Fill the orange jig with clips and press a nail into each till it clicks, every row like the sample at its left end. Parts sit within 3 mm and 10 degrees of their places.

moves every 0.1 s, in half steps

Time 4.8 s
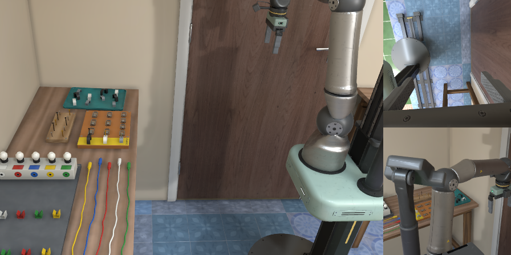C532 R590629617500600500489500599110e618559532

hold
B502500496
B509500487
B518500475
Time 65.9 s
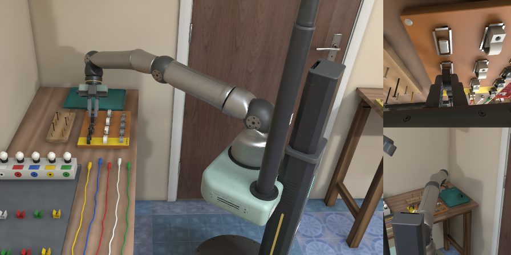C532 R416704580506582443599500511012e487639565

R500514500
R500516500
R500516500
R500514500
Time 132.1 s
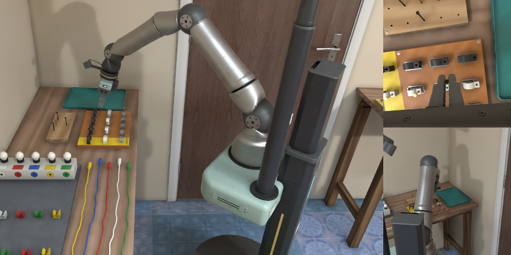C532 R425692583474596495492503600005e509587554

R538516494497494501500
R518514498498498499500
hold
hold
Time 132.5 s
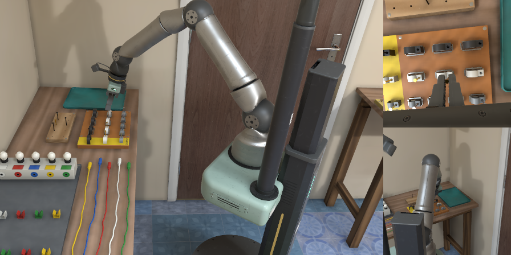C532 R430695583474596493489504599005e512585556

hold
R499508502498500499500
R497514501497498498500
R497518501
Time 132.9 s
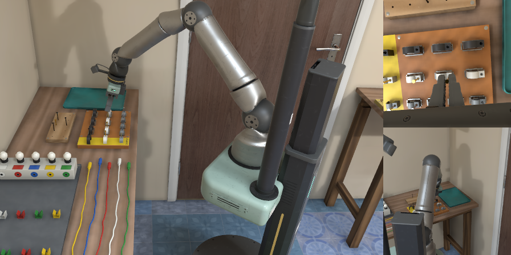C532 R430697583475596491489506599005e511587557

R499518502
R502518501
R503520499
R501522498
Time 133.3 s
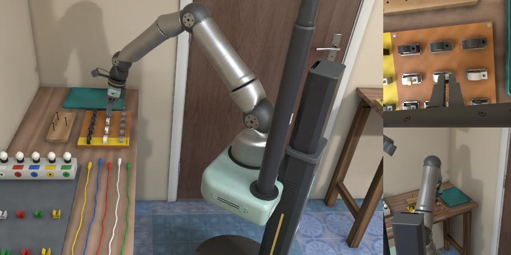C532 R430701583475596491489506599005e510589558

R500522500
R501514498
hold
hold
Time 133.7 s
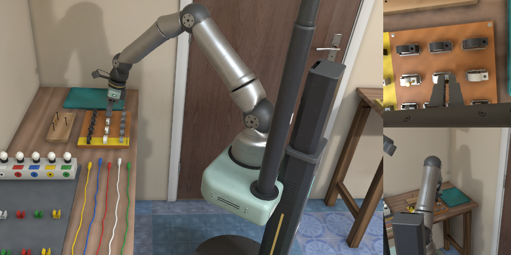C532 R430702583474596491489506599005e510589559

R502506501499500497510
R500502500
R500500500
R498492499500500500505
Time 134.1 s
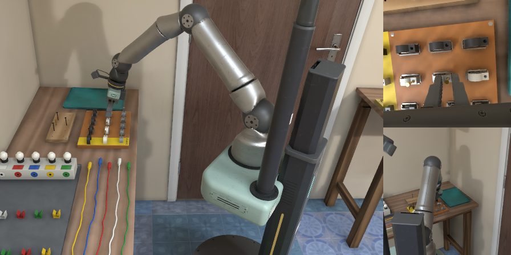C532 R430702583475596491489506599020e509589559

R493476500500502500500
R479460495500504500500
R448470484503508499500
R418492476503512499500
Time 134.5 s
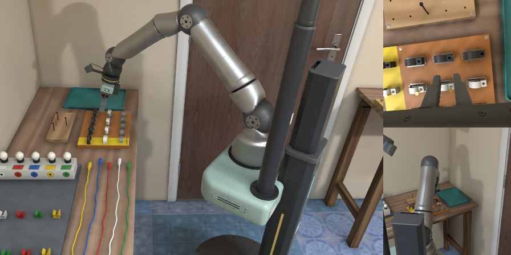C532 R422696580475597493493505600020e508589555

R402502470503514499500
R403500473504516501500
R403500473504516501500
R403502473504514501500
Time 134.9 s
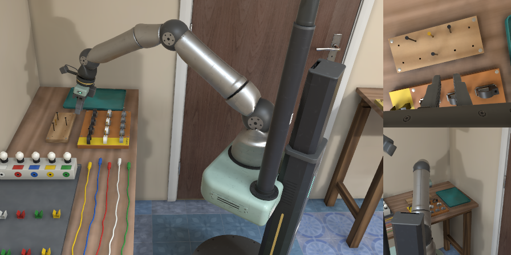C532 R400696574475597499505503600020e494601548

R403504473504514501500
R407506473504514501500
R430516479503512502500
R456522487
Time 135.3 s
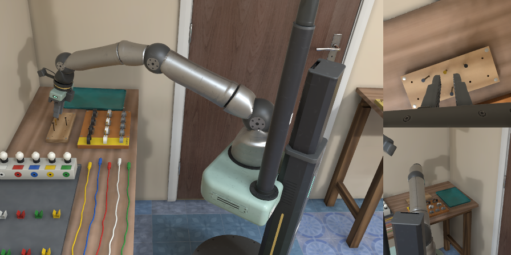C532 R383699569475597503514500599020e482619542

R479514495501502503500
hold
hold
R500498500500500500500
hold
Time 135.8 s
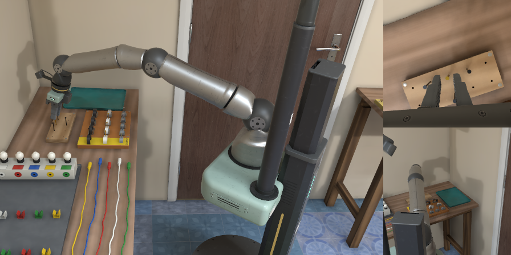C532 R381700569474597504515500599020e481623542

hold
R497512501
R497522501
R500524500500502500500
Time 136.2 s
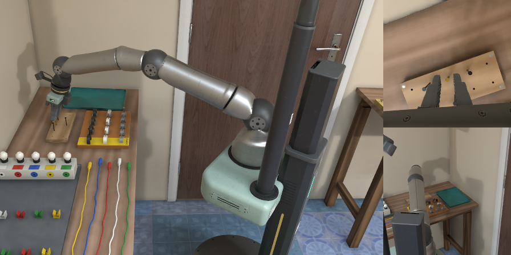C532 R381702569475597504515500599020e480625542

R500518500
R500512500
hold
hold
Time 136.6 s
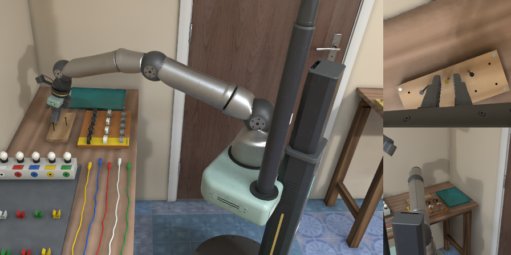C532 R381705569475597504516500599020e480626542

R500498500500500500480
hold
hold
hold
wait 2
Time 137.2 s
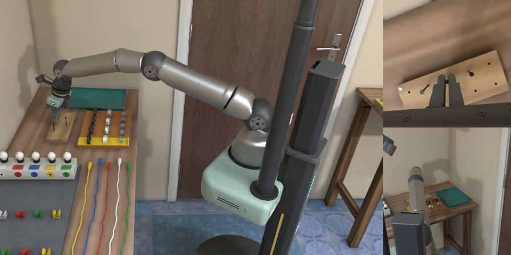C532 R381705569475597504516500599005e480626542

R500478500
R506456502500498500500
R534454518500494500500
R561470539498490499500
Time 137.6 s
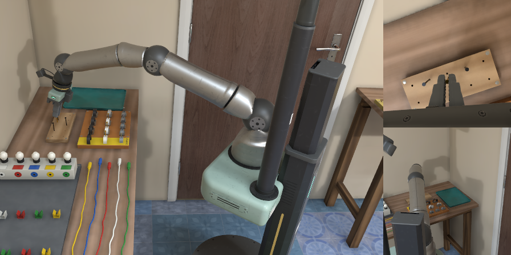C532 R384698570474597504513500599005e483619542

R576480552497488501500e546422529
R581488552497488501500
R582490551498486499500
R582490553497486498500
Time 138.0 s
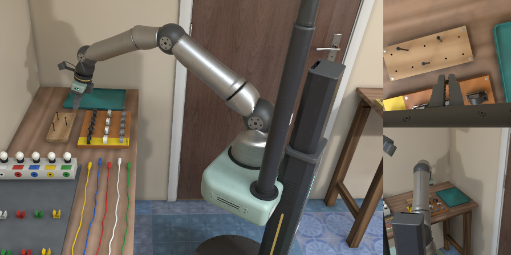C532 R401694582474597499504502600005e494603550

R581490552497488498500
R581490552497488501500
R579492551497486501500
R575496550497488501500
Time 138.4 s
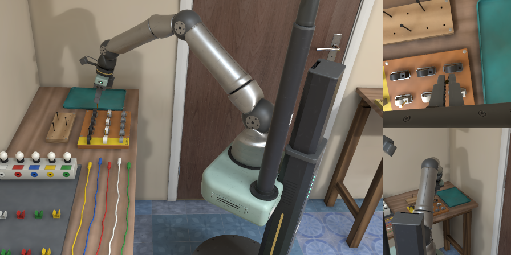C532 R419692593474596495494504600005e505594558

R556508538498492499500
R538518523498494499500
R516514508
R505504503
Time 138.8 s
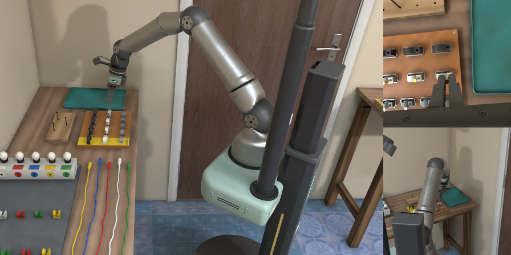C532 R428695599474596492489505599005e510592563

hold
hold
R500508500
R499514502
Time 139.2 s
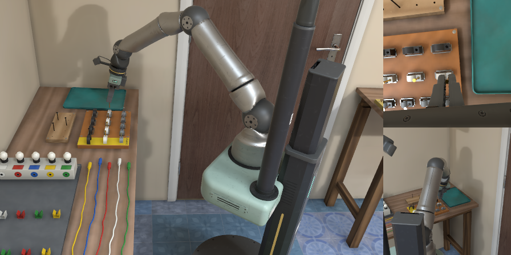C532 R428695599475596492489505599005e510593564

R499518502
R502518501
R503520499
R501520498
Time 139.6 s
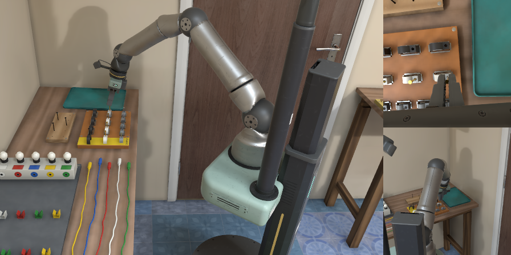C532 R429699599475596492489505599005e509594565

R500522500
R500520500
R503514499
hold
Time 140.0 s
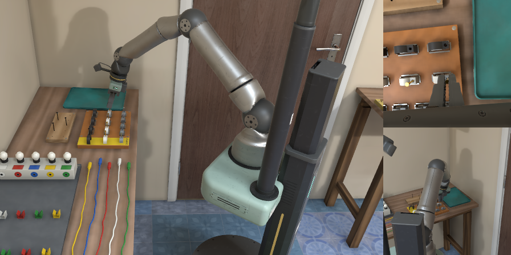C532 R428702599474596493489505599005e509595565

hold
R502506501499500497510
R502502501
hold
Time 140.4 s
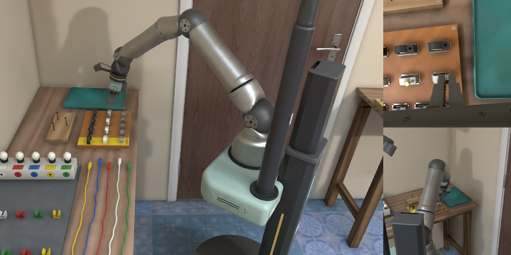C532 R428702599474596492489505599005e509595565

hold
hold
R499500502
hold
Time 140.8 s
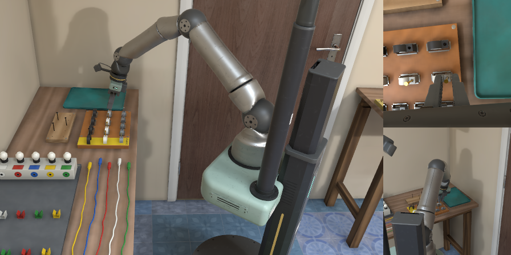C532 R429702600475596492489505599015e508596565

R498496499500500500505
R496478495
R488460489
R463468470504500498500
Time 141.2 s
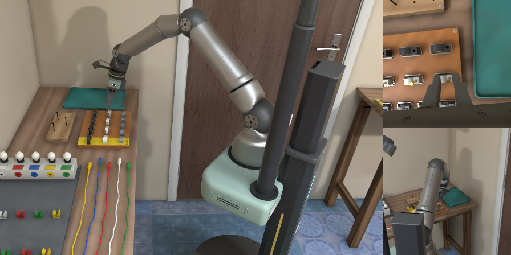C532 R427697598475596492489505599020e509594564

R437486450503500495500
R423494438503500495500
R424496441503500495500
R425496440503500495500
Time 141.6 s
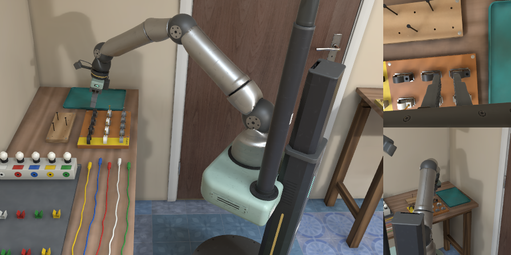C532 R412695586478598495489503599020e499599555

R423498438503500495500
R425498440505500496500
R430502443502500497500
R446512459502500497500
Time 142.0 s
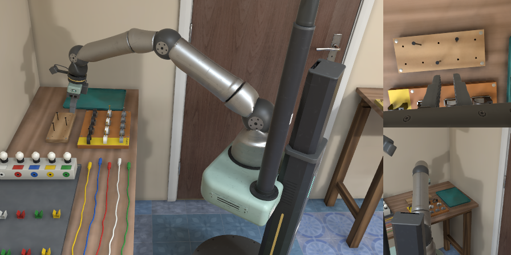C532 R396695573482598497489501599020e488610547

R466520475
R485516487
hold
hold
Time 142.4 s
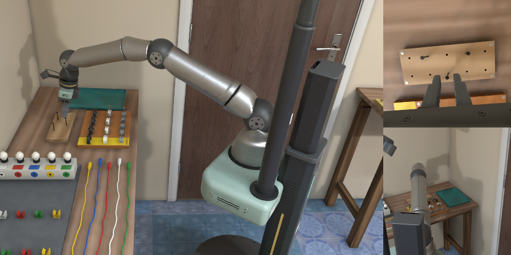C532 R391698570483599498489500599020e485616545

R500510500
R502520501
R502522501500498500500
R500518500
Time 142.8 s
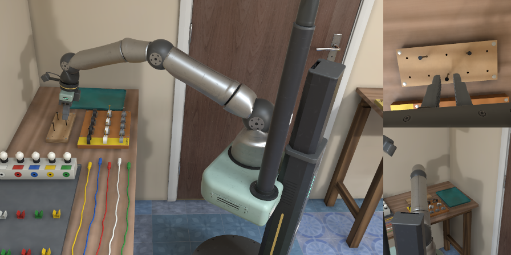C532 R391701570483598498489500599020e484617545

hold
R500504500
R500500500500500500480
hold
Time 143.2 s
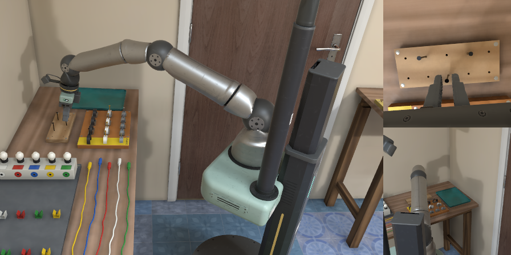C532 R391702570483598498488500599006e484618545

hold
hold
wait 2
R501474498
R509450497
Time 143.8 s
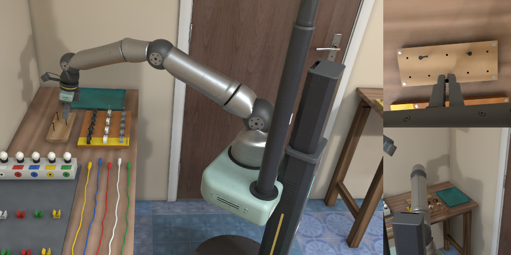C532 R391698570483598498488500599005e484617545

R542446492497500501500
R577460489494502501500
R594468489493502503500
R593478488494500501500
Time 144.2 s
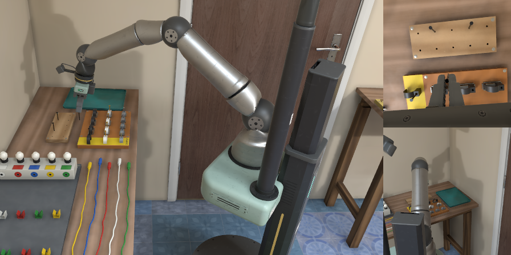C532 R408690567481598495489503599005e496597545

R573496489496500499500
R551510493497500501500
R526512498
hold
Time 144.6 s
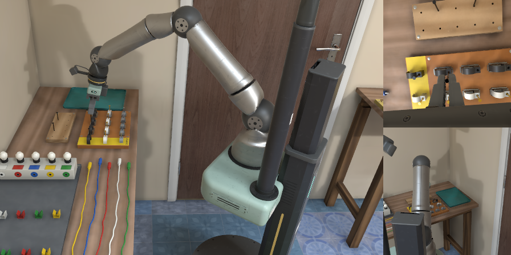C532 R417691566480598493489505599005e503588545

hold
hold
R498508499
R497518501501498498500
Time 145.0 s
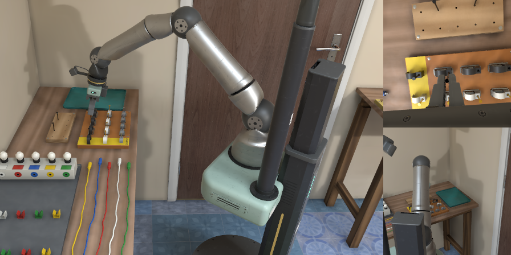C532 R417692566481598493489505599005e503589545

R499520502
R500520500502500501500
R503522499
R501524498e491508496
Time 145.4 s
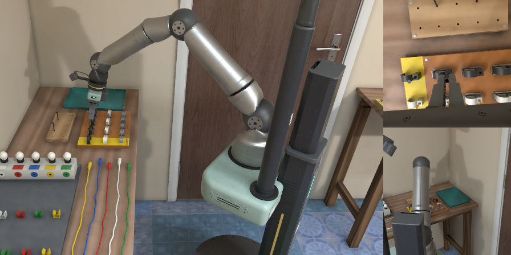C532 R417697566480598494489504599005e501591546

R502524501
R502524501
R502514501
hold
hold
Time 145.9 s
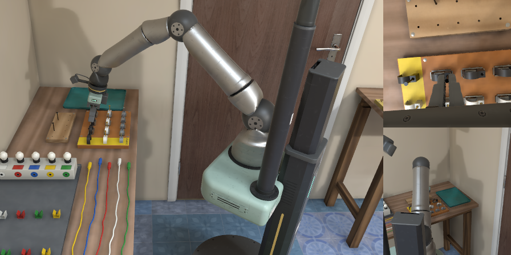C532 R417699566480598494489504599005e500592546

R502508501499500497510
R500502500
hold
R500490500500500500505
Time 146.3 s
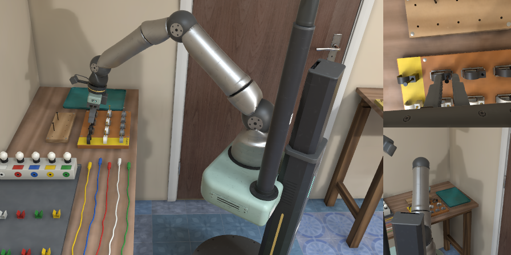C532 R417700566481598494489504599015e500592546

R495472504500502500500
R484454506501504503500
R451464515503510507500
R420486525504516508500
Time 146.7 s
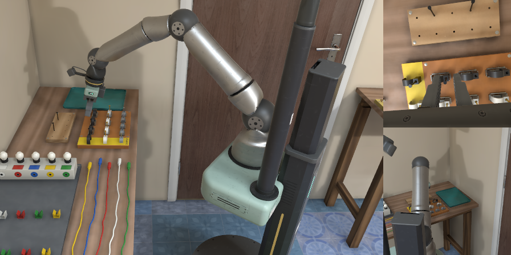C532 R412692568478597496493503600020e500592545

R405502530503518509500
R403506533502520511500
R403508533502520511500
R407512531504518512500
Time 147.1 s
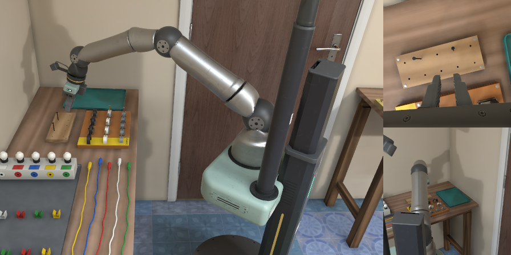C532 R391693575471596501507501600020e489608545

R428520524502514511500
R454526515502510508500
R478518507
hold
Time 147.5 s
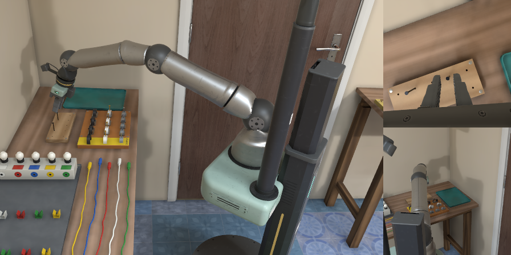C532 R380698578466594505515500599020e483622546

hold
hold
R499510502
R499520502
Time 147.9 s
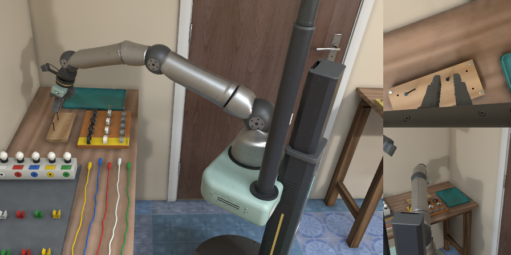C532 R380698578466594505515500599020e483622546

R499524502
R500518500
R500510500
hold
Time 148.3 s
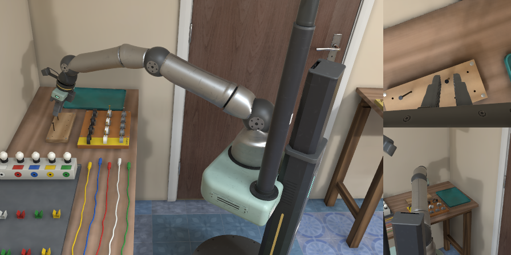C532 R380702579466594505515500599020e482624547

hold
R500500500500502500480
hold
hold
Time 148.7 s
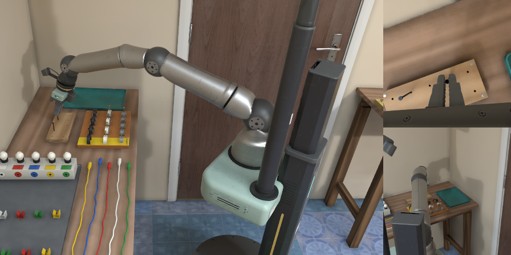C532 R380702579466594505515500599005e482624546

hold
hold
hold
R501476498
R508452498500498500500
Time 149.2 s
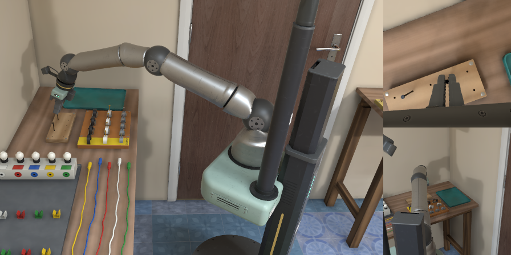C532 R380699578466594505515500599005e482623546

R539450503498490499500
R572464508497484498500
R591472508496480499500
R596478507496480499500
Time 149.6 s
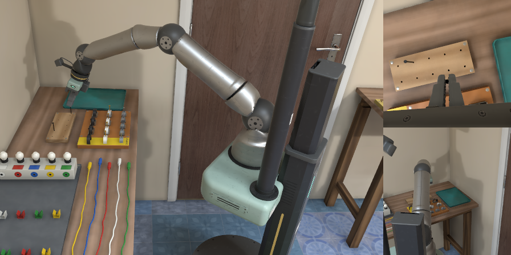C532 R396691580466594499503502600005e492604549

R595484509496480499500
R591488508496480499500
R569502508496484499500
R544514506497490501500
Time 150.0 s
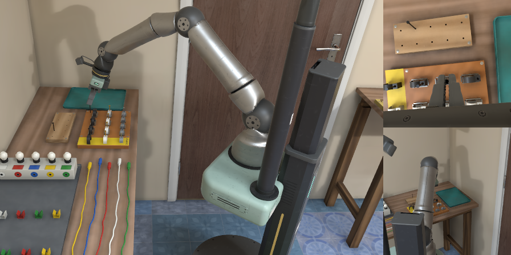C532 R413690582466594492490505599005e506591555

R521512502
hold
hold
R500502500
R500502500
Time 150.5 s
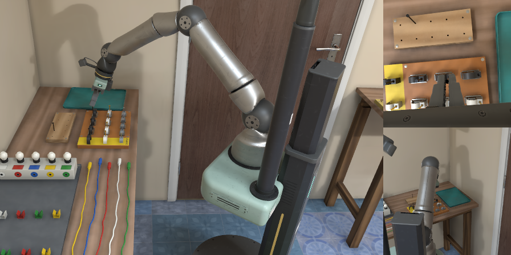C532 R415691582466594492489505599005e507590557

R500510500
R499516502
R499520502
R500520500
